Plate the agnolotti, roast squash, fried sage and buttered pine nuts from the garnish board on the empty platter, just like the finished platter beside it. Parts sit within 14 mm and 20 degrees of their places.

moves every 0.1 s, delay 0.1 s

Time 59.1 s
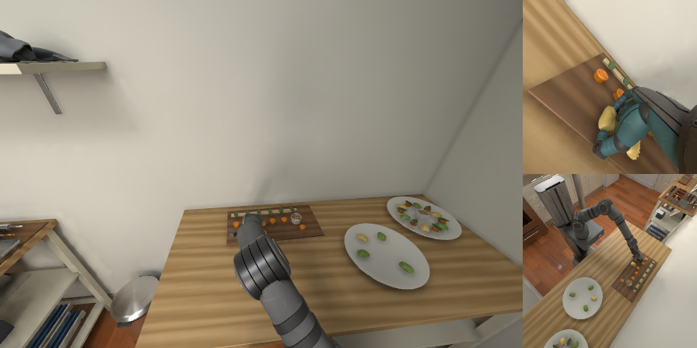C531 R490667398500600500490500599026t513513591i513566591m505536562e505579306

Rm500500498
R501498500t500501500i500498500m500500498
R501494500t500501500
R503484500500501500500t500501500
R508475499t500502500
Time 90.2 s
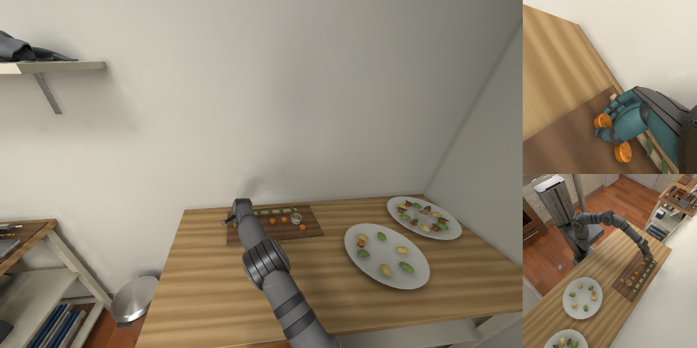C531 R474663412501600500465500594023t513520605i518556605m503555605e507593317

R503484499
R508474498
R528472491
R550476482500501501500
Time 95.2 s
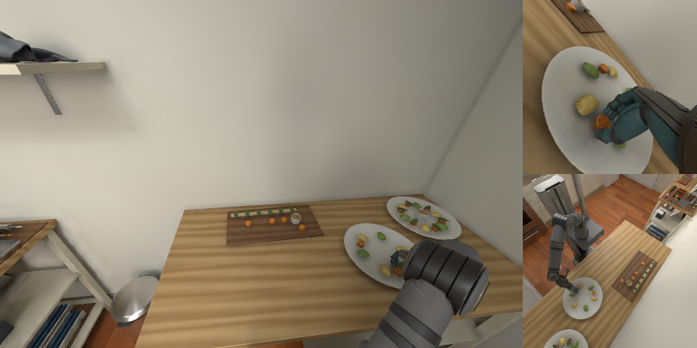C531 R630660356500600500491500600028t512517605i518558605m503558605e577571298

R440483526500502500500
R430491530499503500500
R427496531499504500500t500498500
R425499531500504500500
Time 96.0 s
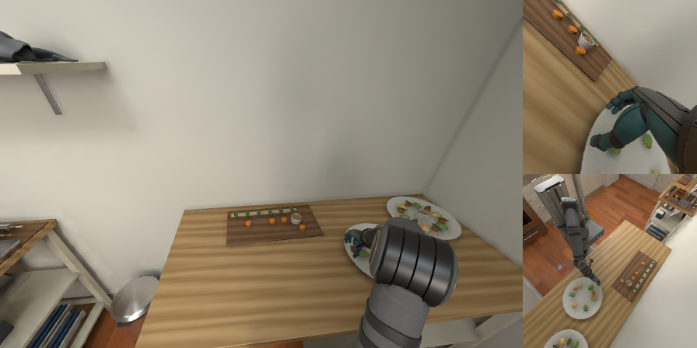C531 R588653373500600500498500600052t513507604i518571605m503572605e556559296

R425500532500504500500
R425500532500504500500
R425500532500504501500
R425499532500505501500
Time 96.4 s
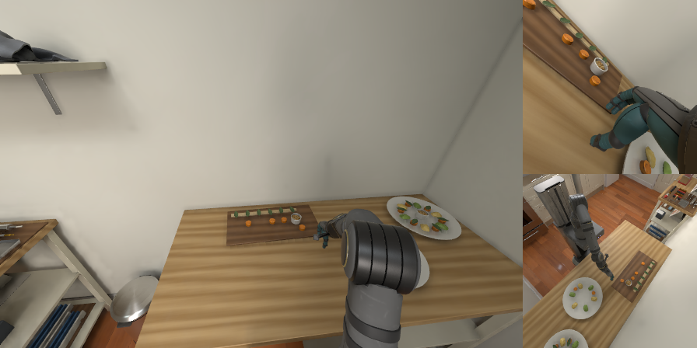C531 R563653383501600499503501600052t513507604i518571605m503572605e545559299

R424499531500505501500e439517514
R424499531501505500500e435523511
R423499531501504500500
R423499532501504500500
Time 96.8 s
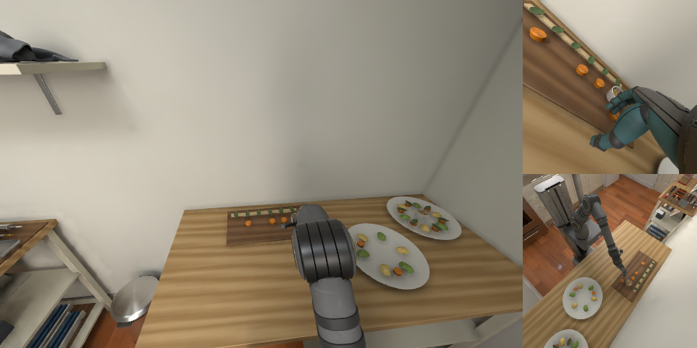C531 R538653394500600499509501600052t513507604i518571605m503572605e526564303

R424499532500504500500
R425500531500504500500
R427502530501503500500
R432505528501503500500
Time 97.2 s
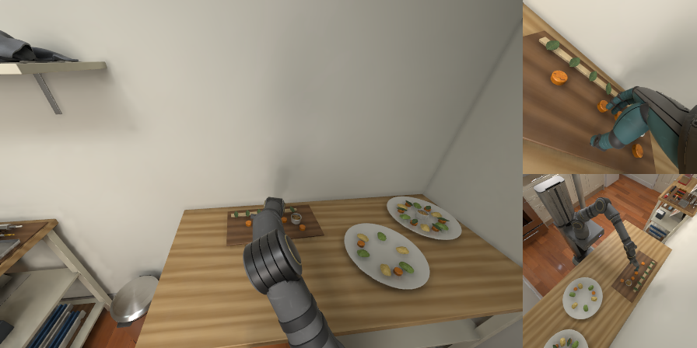C531 R512653405500600499514501599052t513507604i518571605m503572605e508576306

R443508523
R457511517
R473511510
R486509506
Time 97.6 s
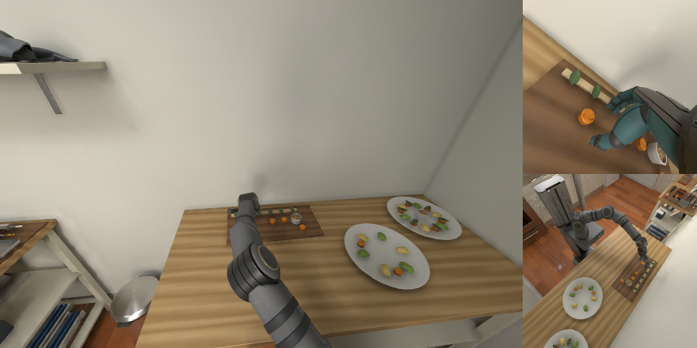C531 R492655413501600499516501599052t513507604i518571605m503572605e501591311

R494505503
hold
hold
hold
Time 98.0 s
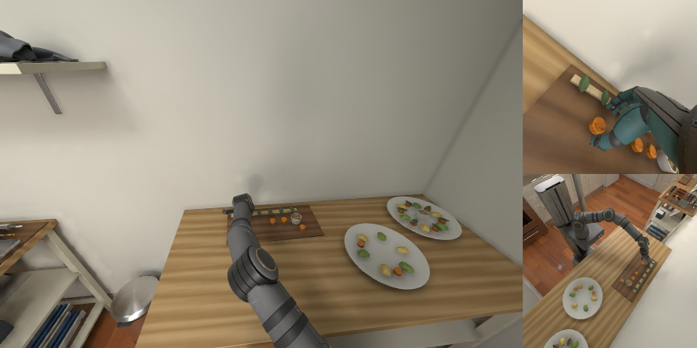C531 R488658414500600500516500599052t513507604i518571605m503572605e500595312

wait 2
R502499500
R502498500
hold
R502499500
hold
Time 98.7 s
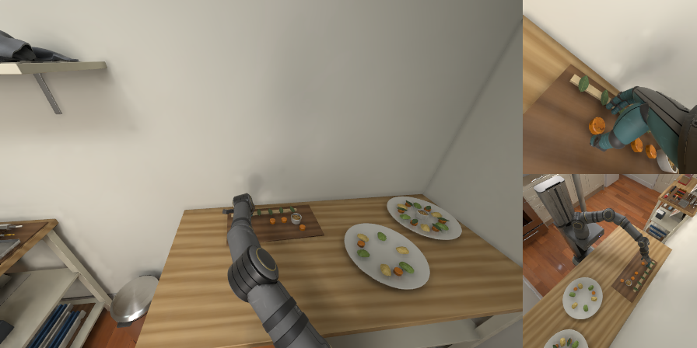C531 R488658414500600500516500599052t513507604i518571605m503572605e500595312

hold
hold
R501504500t500504500i499497500m500497500
R501510500t500509500i499491500m500492500
R501513500t500513500i500488500m500488500
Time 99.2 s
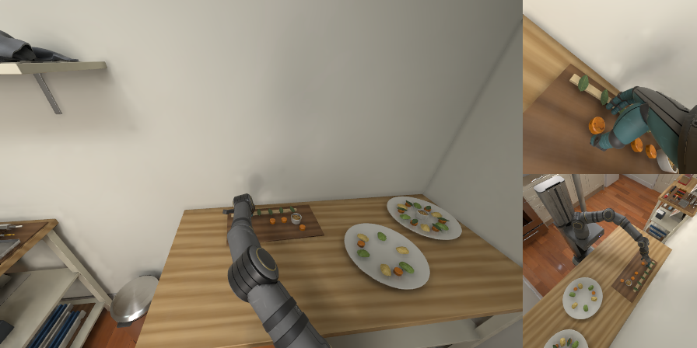C531 R488658414500600500516500599049t513509604i518570605m503571605e500595312

R501513500t500512500i500488500m500488500
R500509500t500504500i500498500m500495500
R500506500t500502500i500498500
R500503500i500498500m500498500
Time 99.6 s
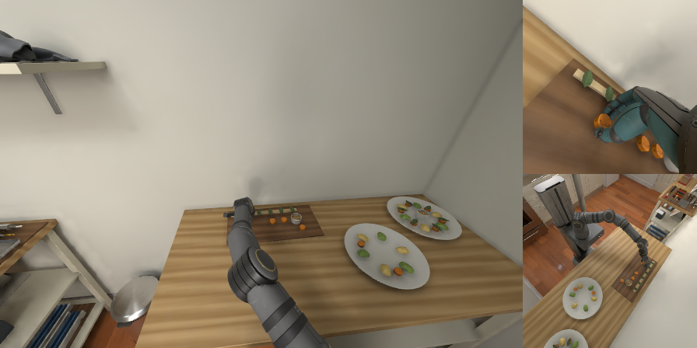C531 R488663414500600500516500599027t513519605i518559605m503559605e500597313

Rt500504500i500495500m500496500
R501500500t500501500i500499500m500499500
Rt500503500i500498500m500499500
Rt500504499i500497499m501499499
hold
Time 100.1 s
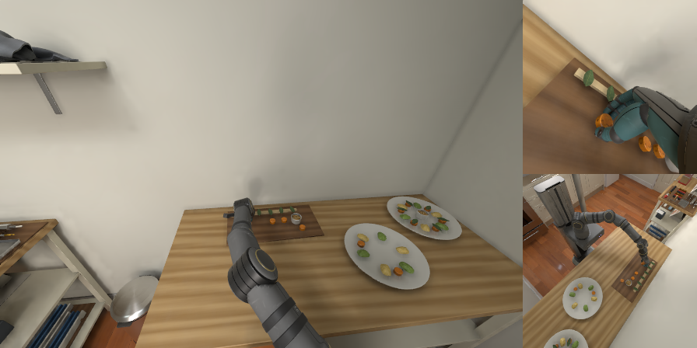C531 R488663414500600500516500599024t513520605i518557605m503558605e500597313

hold
Rm500499500
R501498500i500498500
R501494500
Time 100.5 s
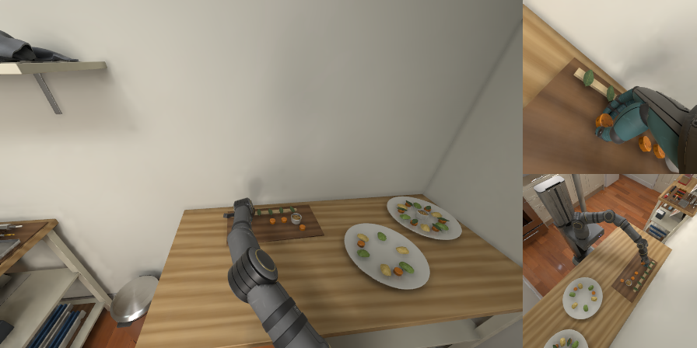C531 R488663414500600500516500599023t512521604i518556605m504557605e500597313

R503484499
R508475497
R526472490500501500500
R547476481500503500500e504461482
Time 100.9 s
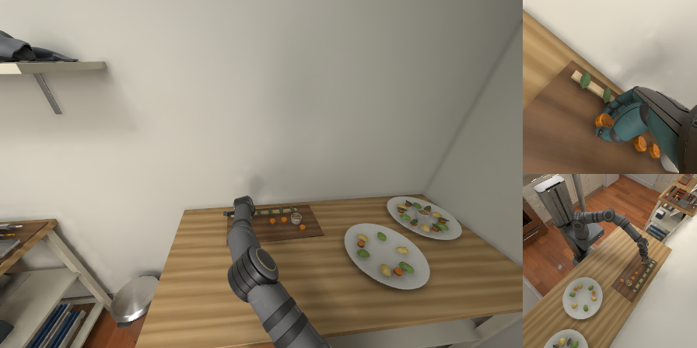C531 R489659414500600500516500599023t513521604i518556605m504557605e500595312

R565484474500506500500e507457479
R574492469500509500500e512460481
R578497468500511500500e517464485
R578499468499511500500e521468488
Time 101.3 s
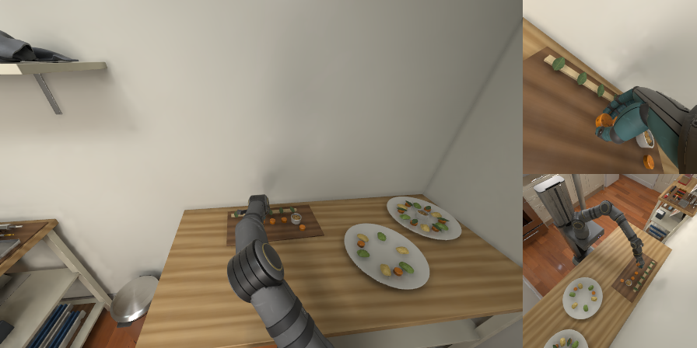C531 R507653407500600501522500598023t512521604i518556605m504557605e503581306

R578500468499511500500
R578500468499511500500
R579500468499511500500
R578500468500511500500
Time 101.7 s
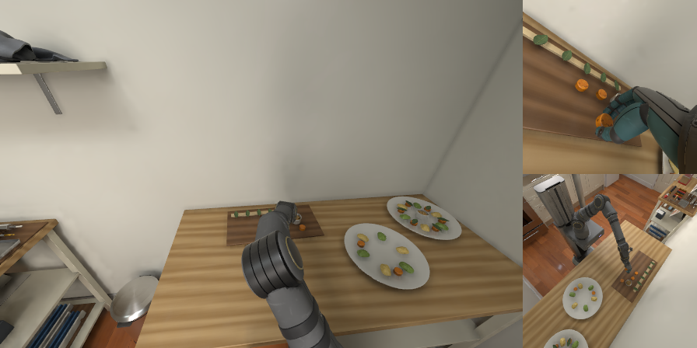C531 R533653396499600500534500594023t512521604i518556605m504557605e511570303

R578500468500511499500t501503500
R578500468500512499500
R578500468499512499500
R578500468499512500500
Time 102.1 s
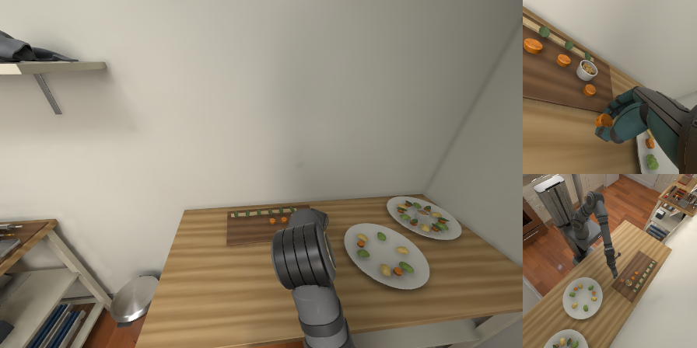C531 R559653386500600501546500589023t513521605i518556605m504557605e523563301

R578500469499511500500
R578500469500511500500
R577502469500510500500
R575506469500509500500
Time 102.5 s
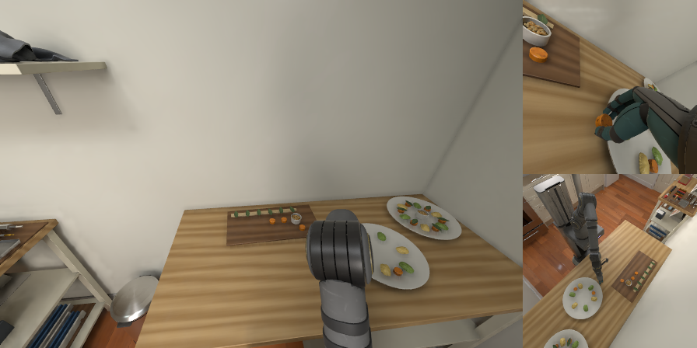C531 R585653375500600500557500582023t513521605i518556605m504557605e536560301

R564513474
R549520480500504500500
R529523488
R514521494
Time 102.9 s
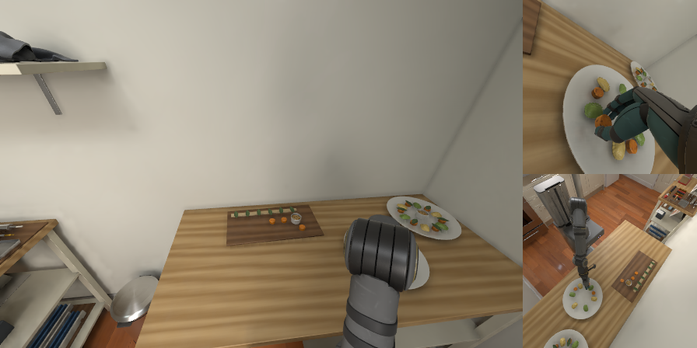C531 R607657366499600500563501577022t513521605i518556605m504557605e551560300

R505516498
R501510500
R500505501
hold
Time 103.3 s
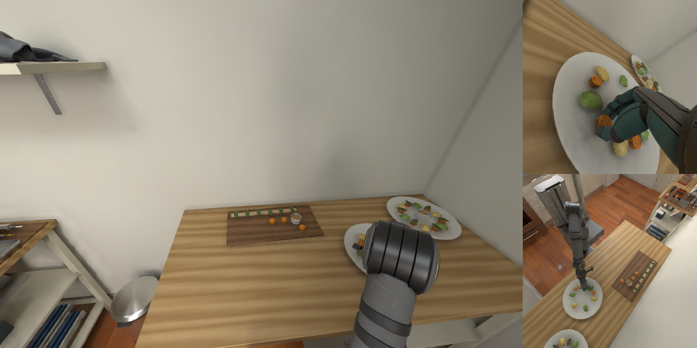C531 R611663365500600500564500577022t513521605i518556605m504557605e558562301

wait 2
R500500500
Rt500501500i500499500m500499500
Rt500499500i500501500m500501500
R500498500t500498500i500502500m500502500
R500488500t500498500i500502500m500503500
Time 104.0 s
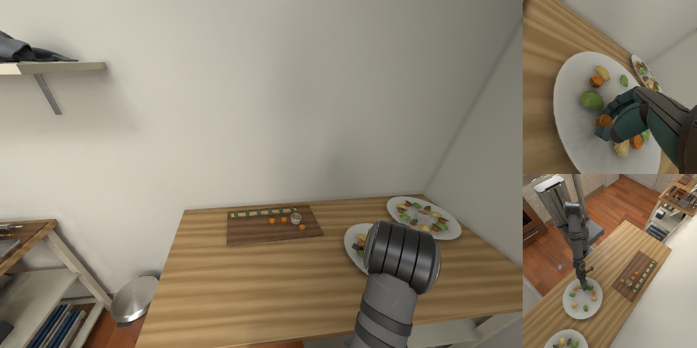C531 R611663365500600500564500577023t513521605i518556606m504557605e558562301

R497477502t500497500i500503500m500503500e478494500
R482470511500499500500t500495500i500506500m500506500e464493502
R465469521500498500500t500490500i500511500m500510500e454494503
R448477530500496500500t500489500i500512500m500510500e451498505
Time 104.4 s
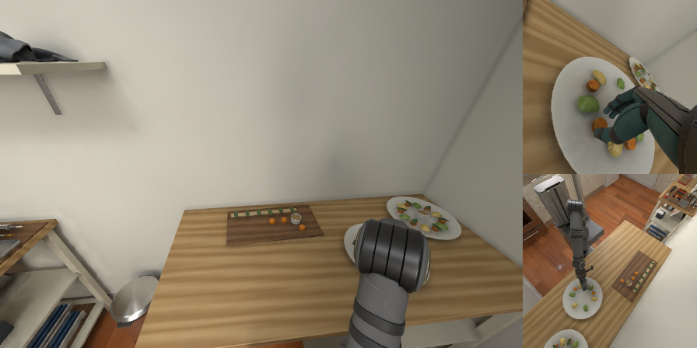C531 R610657366499600500564500577030t513518605i518560606m503561605e552561301

R438486536500495499500e452503507
R432494539500494499500e454508509
R430498540500493500500e455512509
R430499540500493500500e457515509
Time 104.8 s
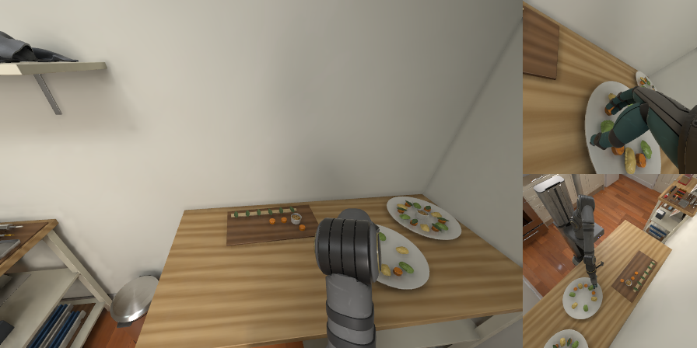C531 R591651376500600500560500580051t513508605i518571606m503571605e536561303

R430500540500493500500e458518509
R430500540500493500500
R431500539500493500500
R431500539500493500500
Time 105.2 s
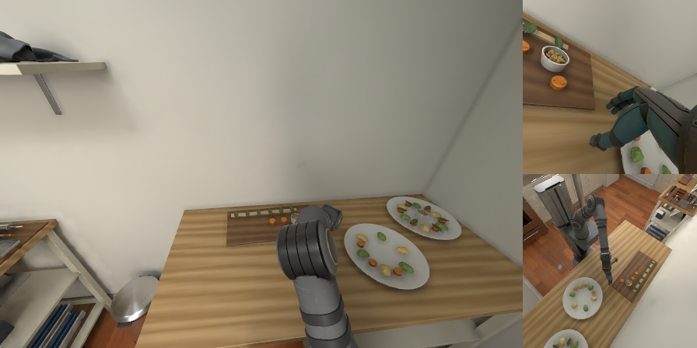C531 R567651390500600500554500584052t513507605i518572606m503571605e522567306

R431500539500493500500
R431501539500493500500
R432502539500494500500
R434505538501494500500
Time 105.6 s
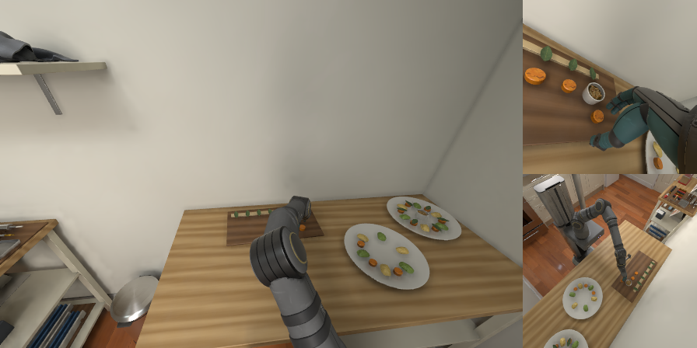C531 R544651403501600499547500588052t513507605i518572606m503571605e511576309

R439508535501495501500
R451513528
R464515521
R478514513500499500500
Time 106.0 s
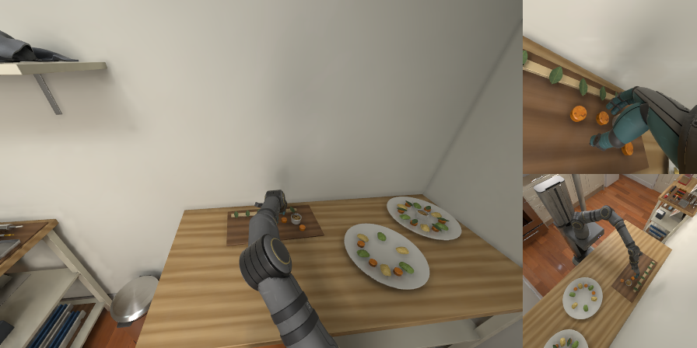C531 R523654415500600500541500591052t513507605i518572606m503571605e507588314

R488511507
hold
hold
hold
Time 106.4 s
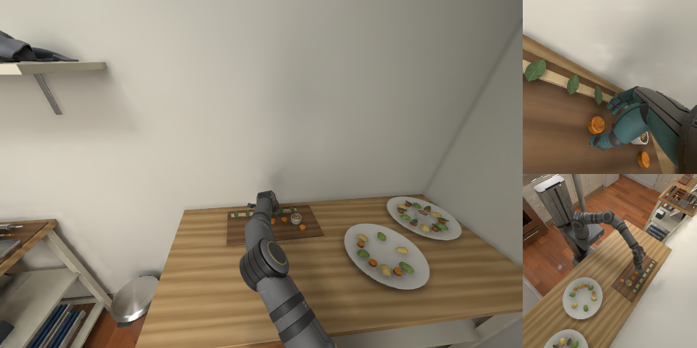C531 R517658418501600499541500591052t513507605i518572606m503571605e506594316

hold
R501505500t500504500i500495500m500494500
R502510500501500501500t500510500i500489500m500489500
R502514500t500511500i500488500m500488500
R502513500t500510500i500488500m500489500
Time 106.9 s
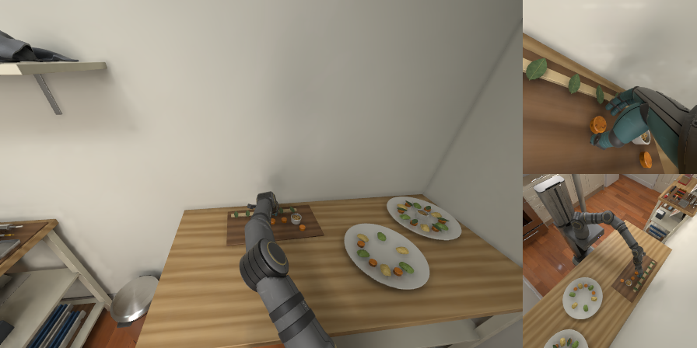C531 R517659418500600500541500591044t513510605i518567606m503566605e506595317

R501510500t500510500i500494500m500495500
R500506500t500504500i500495500m500496500
Rt500505500
Rt500502499i500496499
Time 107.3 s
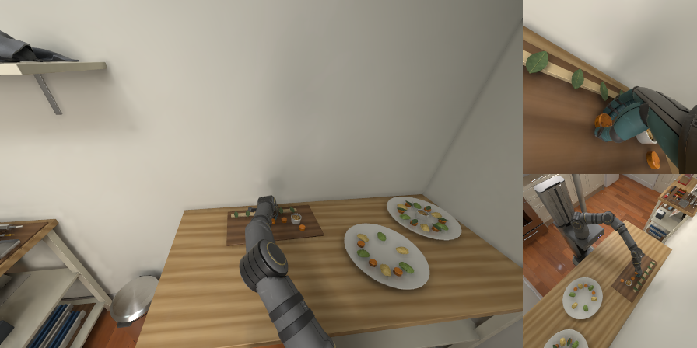C531 R517663418500600501541500591024t513520605i518557606m503557605e506596317

Rt500503499
Rm500499499
Ri499498499
hold
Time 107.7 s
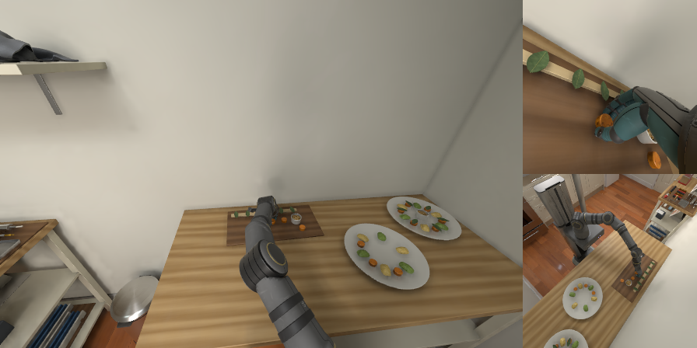C531 R517664418500600501541500591023t513520605i518555605m503556605e506596317

hold
hold
R501498500
R501494500
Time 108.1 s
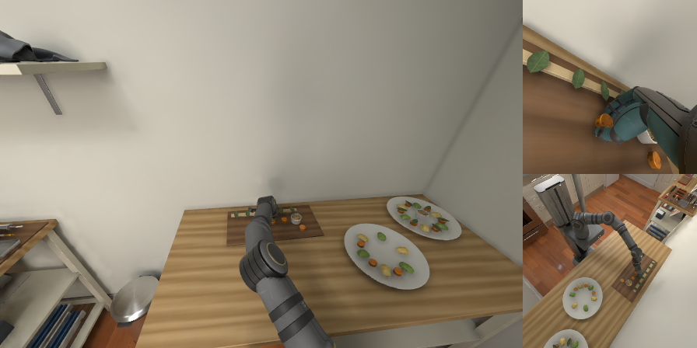C531 R517664418500600501541500591023t513520605i517556605m503556605e506596317

R502484499
R506475499e500490496
R523469496500501500500
R544470492
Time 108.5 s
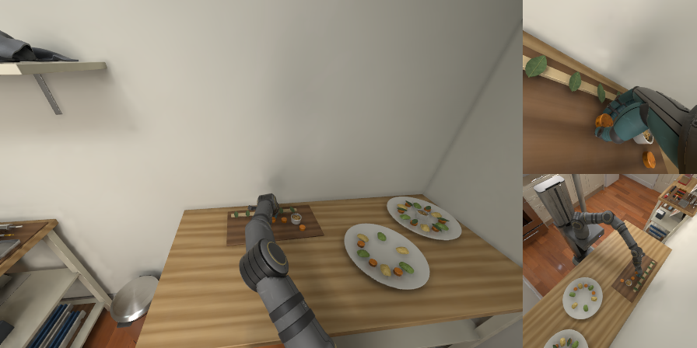C531 R517659418500600501541500591023t513520605i517556605m503556605e506594316

R563478488
R574487486
R579495485
R581498485
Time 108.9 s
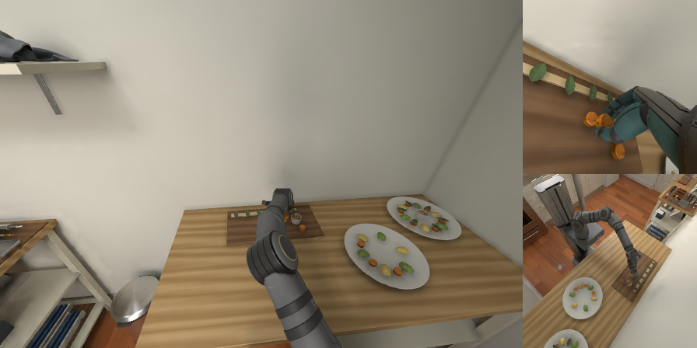C531 R535651415500600501541500591023t513520605i517556605m503556605e512585315

R581499484
R581500484
R580500484e544491505
R580499485
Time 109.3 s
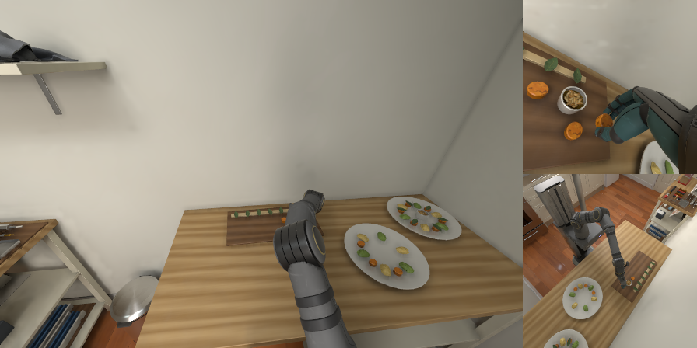C531 R562651410500600500541500591023t513520605i517556605m503556605e526577317

R580499485
R581499485500501500500
R581500485
R581501485
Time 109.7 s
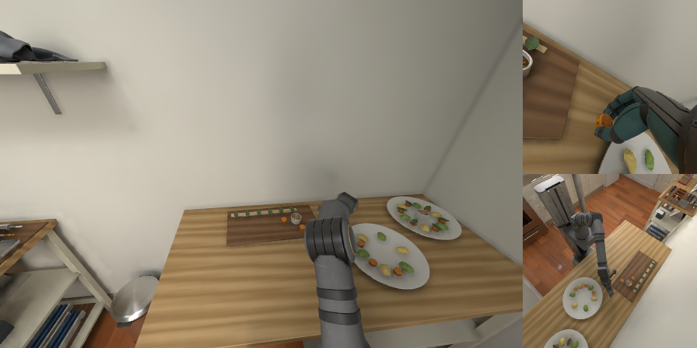C531 R589651405500600500542500591023t513520605i517556605m503556605e541576318

R579505485
R576510485
R561519488
R543526491
